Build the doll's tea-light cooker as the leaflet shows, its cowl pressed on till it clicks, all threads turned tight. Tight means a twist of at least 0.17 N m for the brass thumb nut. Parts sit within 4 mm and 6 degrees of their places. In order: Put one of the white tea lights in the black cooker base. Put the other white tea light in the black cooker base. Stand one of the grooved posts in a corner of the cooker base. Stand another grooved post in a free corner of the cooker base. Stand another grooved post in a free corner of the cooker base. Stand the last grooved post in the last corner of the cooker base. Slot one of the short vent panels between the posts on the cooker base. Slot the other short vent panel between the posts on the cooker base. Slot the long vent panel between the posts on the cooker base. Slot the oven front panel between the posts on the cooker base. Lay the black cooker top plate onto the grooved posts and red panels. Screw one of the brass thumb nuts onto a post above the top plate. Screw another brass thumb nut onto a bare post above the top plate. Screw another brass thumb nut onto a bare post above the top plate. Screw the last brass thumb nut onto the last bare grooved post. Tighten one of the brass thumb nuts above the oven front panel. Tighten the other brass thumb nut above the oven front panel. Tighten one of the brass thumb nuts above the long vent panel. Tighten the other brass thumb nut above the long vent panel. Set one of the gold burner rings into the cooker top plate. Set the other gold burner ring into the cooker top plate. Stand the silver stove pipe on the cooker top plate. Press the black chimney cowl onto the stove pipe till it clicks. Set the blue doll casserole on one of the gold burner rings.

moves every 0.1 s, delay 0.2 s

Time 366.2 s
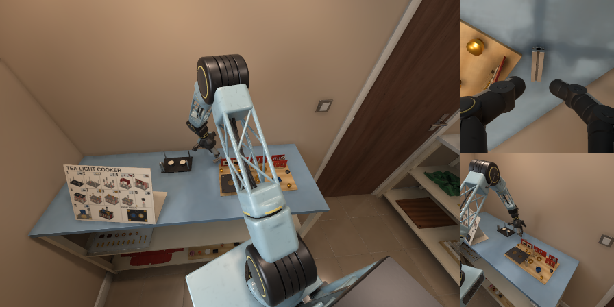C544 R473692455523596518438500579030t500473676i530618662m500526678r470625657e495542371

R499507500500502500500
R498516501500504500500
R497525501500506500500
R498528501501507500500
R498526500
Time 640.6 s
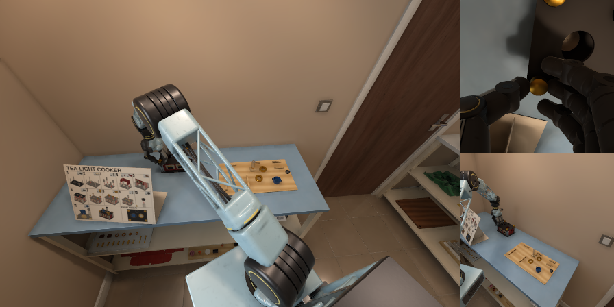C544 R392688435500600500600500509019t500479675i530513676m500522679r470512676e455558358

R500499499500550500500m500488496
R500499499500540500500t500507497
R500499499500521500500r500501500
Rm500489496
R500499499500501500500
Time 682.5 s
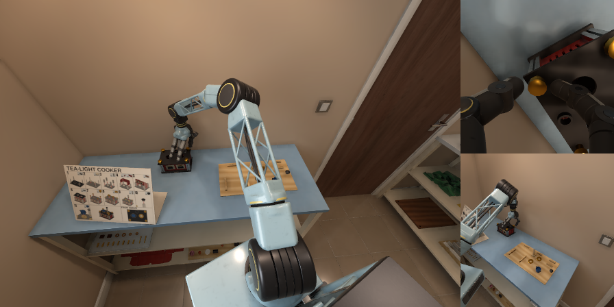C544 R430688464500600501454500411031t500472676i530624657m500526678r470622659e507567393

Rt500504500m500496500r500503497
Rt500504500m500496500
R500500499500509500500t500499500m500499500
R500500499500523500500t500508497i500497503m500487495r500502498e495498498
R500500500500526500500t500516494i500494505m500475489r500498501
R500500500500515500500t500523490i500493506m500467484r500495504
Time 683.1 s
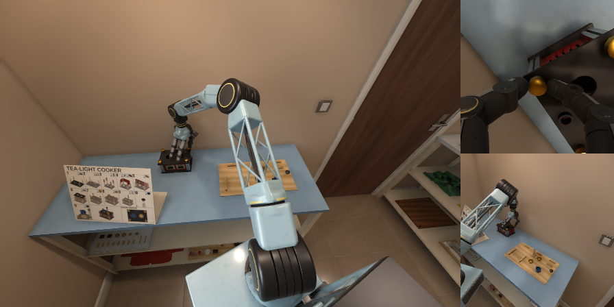C544 R430688464500600500450500413021t500477676i530624657m500521678r470621660e507567393

Ri500492506r500494505
Rt500523490i500492506m500468484r500495504
Ri500492506r500496503
R500499500500503500500i500492505
R500499500500508500500i500492505r500498501
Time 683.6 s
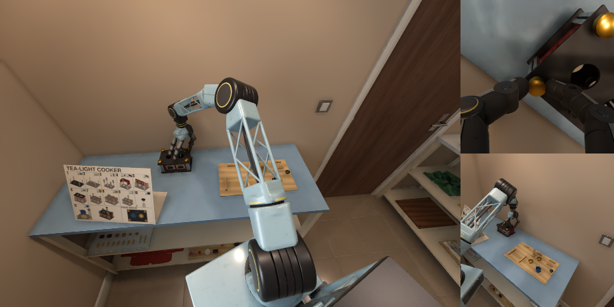C544 R430688464500600500431500427017t500478675i530615665m500519677r470612667e505566392

R500499500500512500500i500492505r500498501
R500499500500514500500i500492505
R500499500500511500500i500491504r500496502
R500499500500506500500
Ri500495502r500495503
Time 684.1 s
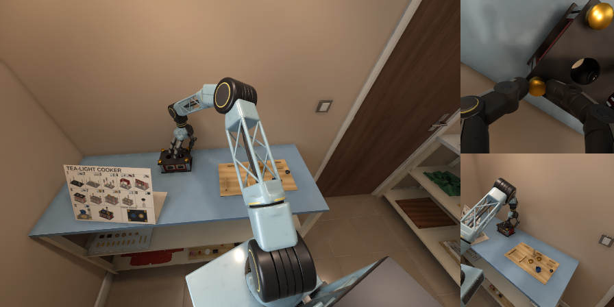C544 R430688464500600500421500439017t500478675i530603673m500519677r470608670e504566392

Rr500495503
hold
hold
hold
hold
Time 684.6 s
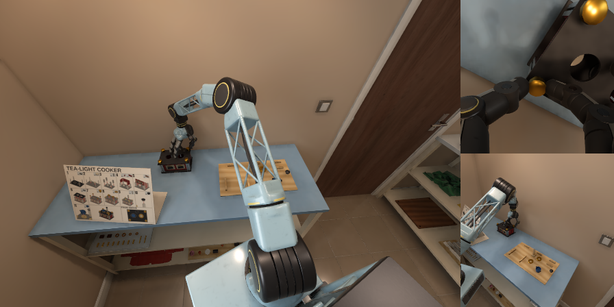C544 R430688464500600500418500443017t500478675i530595676m500519677r470600674e504565391

R500498499
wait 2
Rt500511496m500483494
Rt500499500m500499500
Rm500501500
R500499500500498500500
R500500500500486500500t500500499m500500499
R500500500500474500500m500500499
R500500500500468500500t500497500m500503500
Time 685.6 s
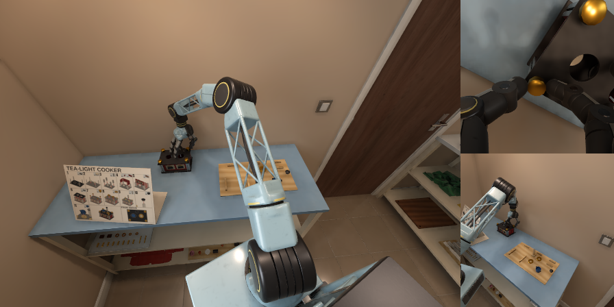C544 R430688464500600500418500443021t500476676i530595676m500521678r470600675e504565391

R500500500500469500500t500497500m500504500
R501500500500480500500t500497500m500503500
R500500500i500512494m500502500r500510494
Ri500520489r500517489
Ri500520488m500502501r500518488
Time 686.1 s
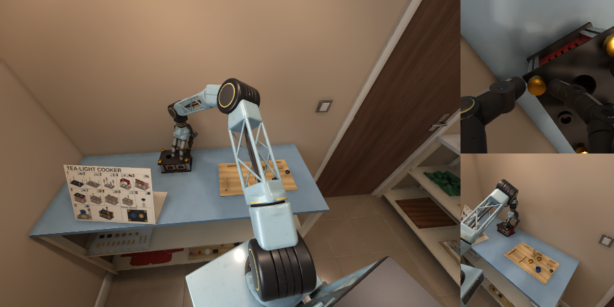C544 R430688464500600500454500411028t500473675i530595676m500524677r470600675e507568393

Rt500499501i500516489r500514489
Ri500511491
Rt500502500i500508493m500497500r500506495
Rt500505500m500495500
Rt500505500
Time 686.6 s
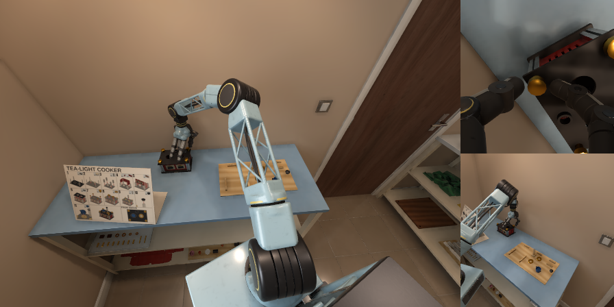C544 R430688464500600500454500411031t500471676i530620661m500526678r470619662e507568394

Rt500505500m500495500r500503497
Rt500505500m500495500
Rt500501500m500499500
R500500500500508500500t500508497i500497503m500487495r500501499
R500500500500523500500t500517493i500493506m500474488r500498502
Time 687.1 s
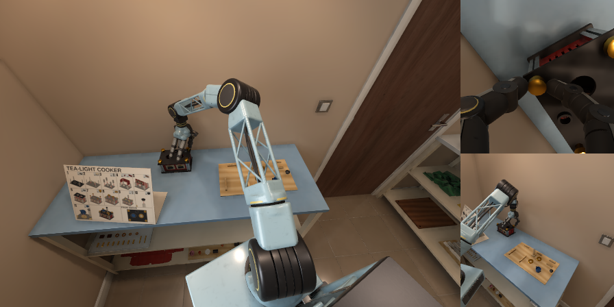C544 R430688464500600500454500411021t500477676i530624657m500521679r470622660e507568394

R500500500500526499500t500523489i500493506m500465482r500494505
R500499499500515500500t500522490i500492506m500466483r500492506
Rt500523490i500492506m500466483r500492506
R500499499500501500500i500492506r500494504
Ri500492505r500498501
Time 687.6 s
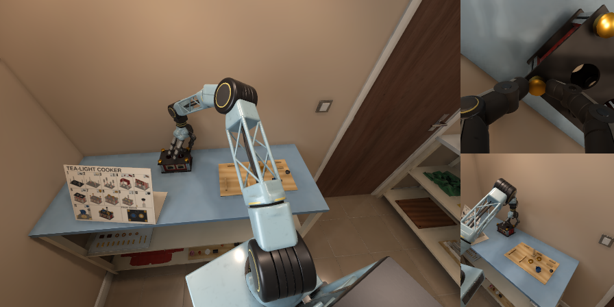C544 R430688464500600500432500427017t500478675i530617663m500519677r470615665e505566392

Ri500492505
R500499500500502500500i500492505r500502498
R500499500500508500500i500492505
R500499499500512500500
R500499499501514500500
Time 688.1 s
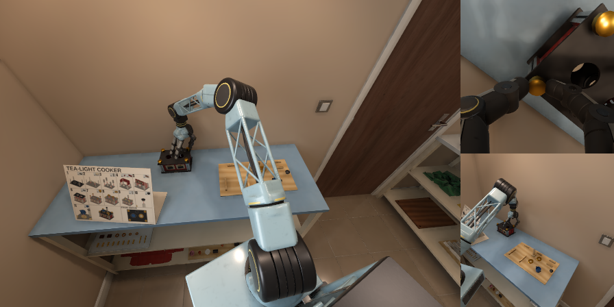C544 R430688464500600500429500429017t500478675i530604672m500519677r470603673e505566392

R500499499500511500500
R500499499500506500500
hold
hold
Rt500517493m500474488r500505497
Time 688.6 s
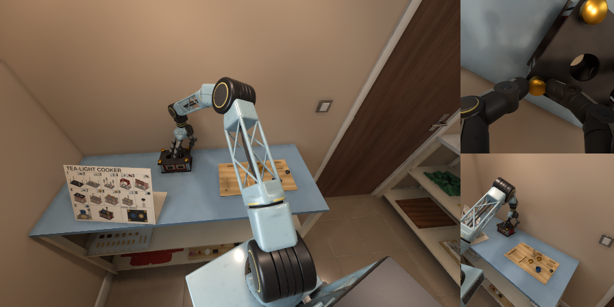C544 R430688464500600500418500443017t500478675i530599675m500519677r470602674e503565391

Rt500506498m500491497r500502499
Rt500499500m500500501r500501500
R500499500500498500500m500501500e503502502
R501500500500487500500r500499500e507504504
R501500500500474500500t500500499m500501499r500498501
R500500500500468500500t500498500i500505497m500503500r500504498
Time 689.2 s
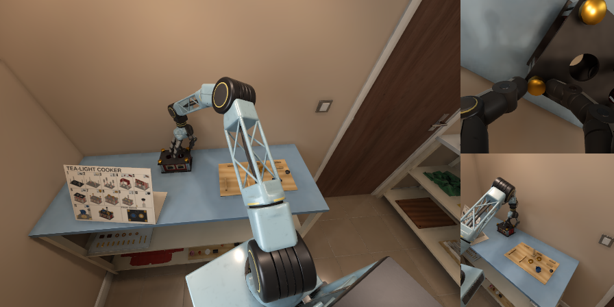C544 R430688464500600500419500442021t500476676i530599675m500520678r470602674e504565391

R500500500500469500500t500495500m500505500
R500500500500480500500i500504498m500504500
Rt500498500i500509494r500508495
Ri500514490m500501500r500509494
Ri500514490r500513490
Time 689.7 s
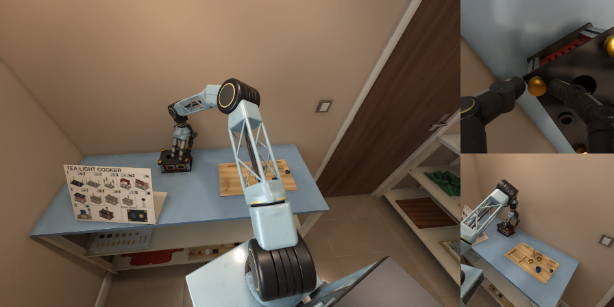C544 R430688464500600500452500412028t500473676i530603673m500524678r470606672e508568393

Rt500501500i500514489m500499500r500514488
Rt500504500m500496500
R500500500
Rt500504500m500496500
Rt500504500m500496500
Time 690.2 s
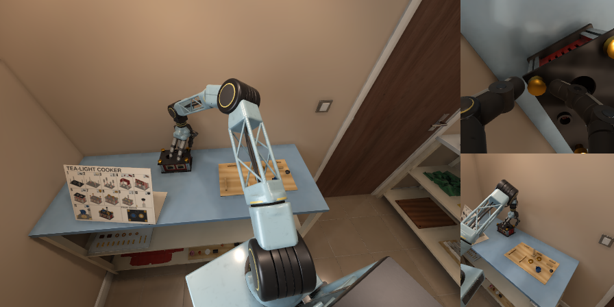C544 R430688464500600500454500411028t500473676i530622659m500524678r470622659e508568394

Rt500504500m500496500
Rt500503499m500495498r500500501
Rt500511496i500495504m500482493r500496504
Rt500520492i500493506m500470486r500493506
Rt500522490i500492506m500467483r500493506
Rt500523490i500492506m500466483r500492506
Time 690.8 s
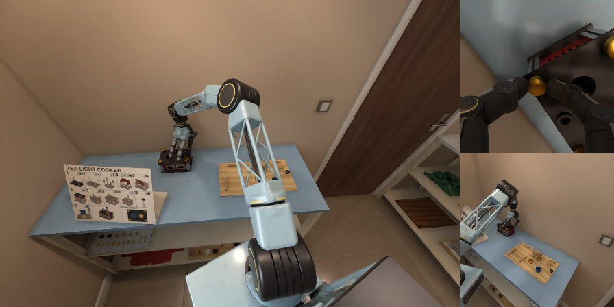C544 R430688464500600500454500411019t500477675i530622659m500519677r470623659e508568394

Ri500492506r500492506
Ri500492505r500492506
Ri500492505r500492505
Ri500492505r500492505
R500499500500501500500i500492505r500492505
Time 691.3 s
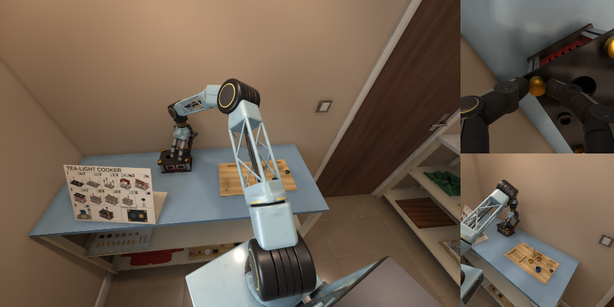C544 R430688464500600500454500411017t500478675i530609668m500519677r470611668e508568394

R500499500500505500500i500492504r500492504
R500499500500510500500i500492504
R500499500500513500500
R500499500500514500500i500496502r500495502
R500499500501514500500
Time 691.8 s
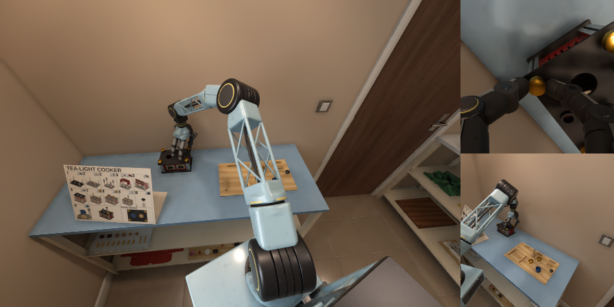C544 R430688464500600500446500416017t500478675i530597675m500519677r470599674e507568393

R500499499501513500500
R500499499500513500500
R500499500500513500500
R500499500500514500500
R500499499500513499500
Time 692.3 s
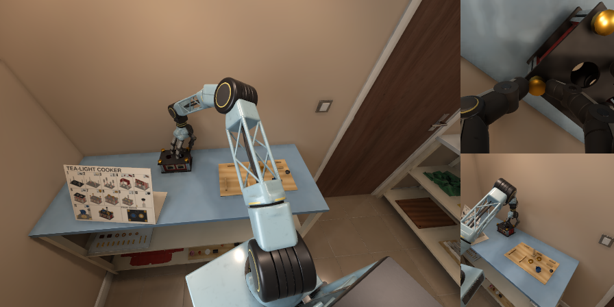C544 R430688464500600500427500431017t500478675i530595676m500519677r470595676e505566392

R500499499500508500500
hold
R500499500500501500500
R500499500
hold
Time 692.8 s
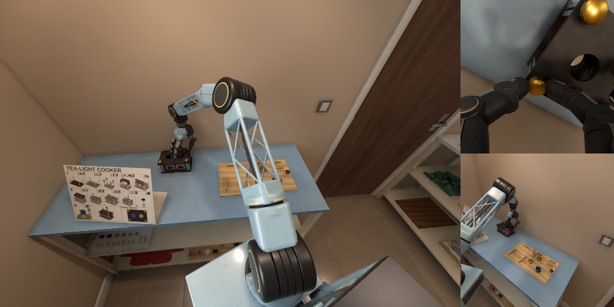C544 R430688464500600500419500442017t500478675i530595676m500519677r470595676e503565391

Rt500517493m500474489
Rt500506498m500491497
Rt500499500m500499500
Rm500501500
hold
R501497499t500500499m500501500
R501493499t500498499m500502499
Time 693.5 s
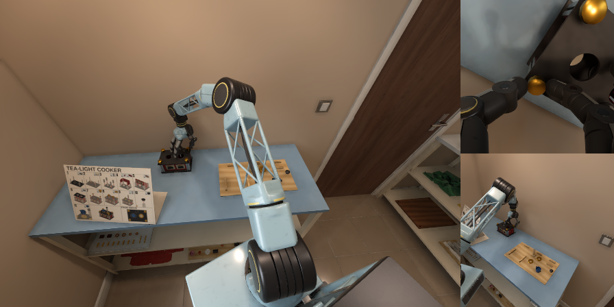C544 R430688464500600500418500442020t500476676i530595676m500520678r470595676e503565391

R500487500t500496499m500504499
R500484500t500497500m500503500
R500485500i500515492m500503501r500514493
R500488500t500499501i500517491m500502501r500520489
R500493500t500499501i500519488r500522486
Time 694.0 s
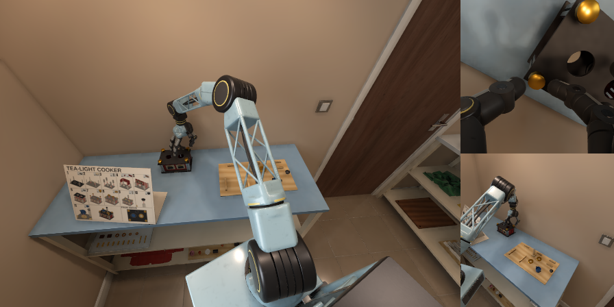C544 R430684464500600500418500443027t500473675i530595676m500523677r470595676e504563390

Ri500516489m500501500r500515489
Ri500512490m500501500r500510492
Ri500508494r500506495
Rr500504497
Ri500505496
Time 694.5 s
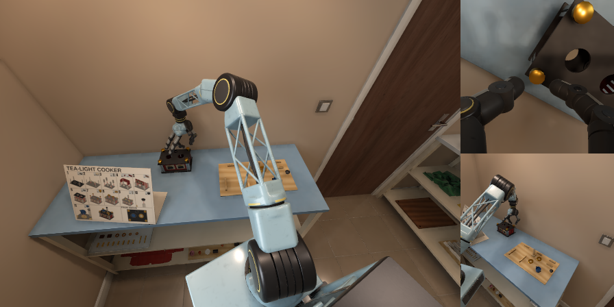C544 R430680464500600500418500443031t500472676i530619662m500526678r470619661e504561389

R498500498t500498500m500502500r500501499e501501501
R494500495i500502498e499501500
R488500491e495500498
R481499486r500503497
R474499481500499500500
